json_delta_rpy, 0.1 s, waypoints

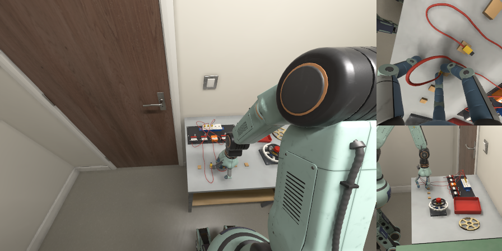R 333 -8 25, 0 0 -100, 100 -1 0, 33, tips 0 -48 147, 11 5 146, -11 6 146. Base. Camera 51 205 688, 67 -4 -74, -6 -100 0

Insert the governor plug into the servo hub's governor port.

{"arm": {"position": {"x": -0.7, "y": -0.1, "z": -0.1}, "grip": 0.12, "thumb": {"thumb_x": 0.0, "thumb_y": 1.0, "thumb_z": 0.0}, "index": {"index_x": -1.0, "index_y": 1.0, "index_z": 1.0}, "middle": {"middle_x": 1.0, "middle_y": 0.0, "middle_z": 1.0}}, "base": {"forward": -0.2, "left": 0.1, "turn_left": 0.0}}
